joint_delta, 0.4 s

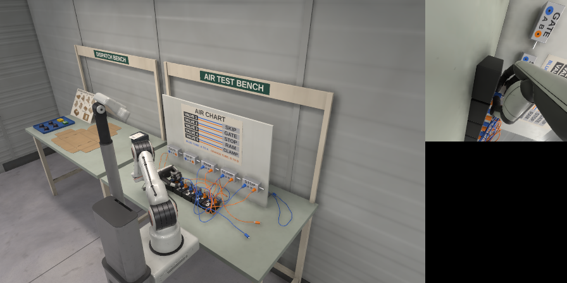R joints -66 52 93 -106 99 41, 503 347 904, 32 -88 -36, 95 32 7, 3, tips 21 49 154, 27 83 157, 9 64 89, -15 62 79, -33 60 71. Torso joints 547. Base. Camera -580 -872 2063, 67 58 -46, 65 -76 -2

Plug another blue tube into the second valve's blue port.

R486515465505518475512t503492501i498510500m499499514r500497508l503494509 B500500500
